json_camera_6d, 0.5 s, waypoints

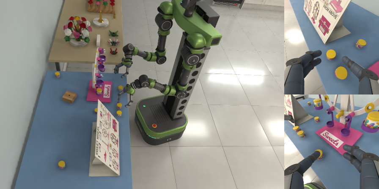R -194 -172 2025, -58 81 -2, -76 -53 37, 58, tips 0 -38 145, 12 37 146, -12 37 147. L -146 68 1833, -45 89 1, -86 -44 25, 51, tips 0 35 145, 12 -33 146, -12 -34 147. Base. Camera 1495, 13 -68 -73
{"right": {"position": [-0.194, -0.172, 2.025], "rotation": [-0.291, -0.236, -0.927, -0.758, -0.534, 0.374], "gripper": 0.058, "thumb": [0.000, -0.038, 0.145], "index": [0.012, 0.037, 0.146], "middle": [-0.012, 0.037, 0.147]}, "left": {"position": [-0.146, 0.068, 1.833], "rotation": [-0.228, -0.102, -0.968, -0.865, -0.436, 0.250], "gripper": 0.051, "thumb": [0.000, 0.035, 0.145], "index": [0.012, -0.033, 0.146], "middle": [-0.012, -0.034, 0.147]}, "base": [0.000, 0.000, 0.000]}

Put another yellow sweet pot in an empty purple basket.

{"right": {"position": [-0.153, -0.126, 2.021], "rotation": [-0.232, -0.103, -0.967, -0.865, -0.433, 0.254], "gripper": 0.052, "thumb": [0.000, -0.036, 0.145], "index": [0.012, 0.034, 0.146], "middle": [-0.012, 0.033, 0.147]}, "left": {"position": [-0.147, 0.068, 1.833], "rotation": [-0.228, -0.102, -0.968, -0.865, -0.436, 0.250], "gripper": 0.051, "thumb": [0.000, 0.035, 0.145], "index": [0.012, -0.033, 0.146], "middle": [-0.012, -0.034, 0.147]}, "base": [0.000, 0.000, 0.000]}
